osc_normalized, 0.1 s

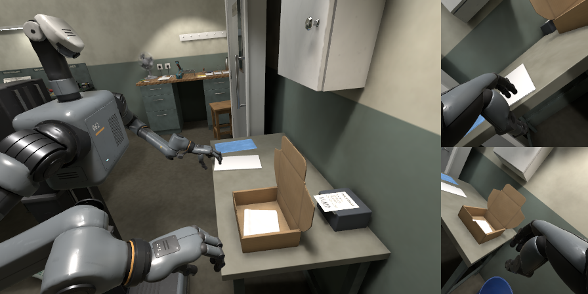R 419 -398 189, 32 13 -94, 87 36 34, 28, tips 16 25 124, 26 69 125, 6 69 124, -15 70 121. L 458 254 2, 35 -1 -94, -94 2 -35, 67, tips 17 -5 124, 27 -87 125, 6 -90 125, -13 -40 67. Base. Camera 469 -660 589, 4 88 -47, 99 -9 -8

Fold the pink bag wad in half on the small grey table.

[0.000, 0.000, 0.000, 0.000, 0.000, 0.000, 0.41, 0.000, 0.000, 0.000, 0.000, 0.000, 0.000, 0.000, 0.000, 0.000, 0.000, 0.000, 0.000, -0.033, 0.003, 0.001, 0.007, 0.010, 0.012, -0.19, 0.000, -0.014, 0.000, -0.002, 0.017, 0.000, 0.000, 0.015, 0.000, 0.000, 0.000, 0.000, 0.000, 0.000, 0.000]
